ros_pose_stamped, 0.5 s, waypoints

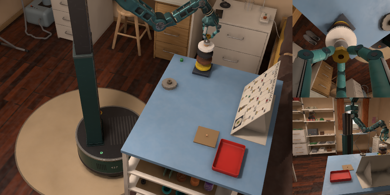R 636 11 274, 0 0 -100, -98 22 0, 30, tips 0 -23 152, 20 12 152, -20 12 152. Base. Camera 2 -1736 1545, 10 70 -70, 99 -14 1
pose: {position: {x: 0.6355, y: 0.0110, z: 0.2738}, orientation: {x: 0.624, y: -0.781, z: 0.000, w: 0.001}}
gripper: {position: 0.0300}
thumb: {thumb_x: 0.0000, thumb_y: -0.0234, thumb_z: 0.1519}
index: {index_x: 0.0200, index_y: 0.0115, index_z: 0.1517}
middle: {middle_x: -0.0203, middle_y: 0.0117, middle_z: 0.1516}
base: {forward: 0.0000, left: 0.0000, turn_left: 0.000}

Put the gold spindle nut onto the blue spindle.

pose: {position: {x: 0.6356, y: 0.0110, z: 0.2674}, orientation: {x: 0.624, y: -0.781, z: 0.000, w: 0.001}}
gripper: {position: 0.0151}
thumb: {thumb_x: 0.0000, thumb_y: -0.0055, thumb_z: 0.1438}
index: {index_x: 0.0010, index_y: -0.0025, index_z: 0.1397}
middle: {middle_x: -0.0013, middle_y: -0.0023, middle_z: 0.1406}
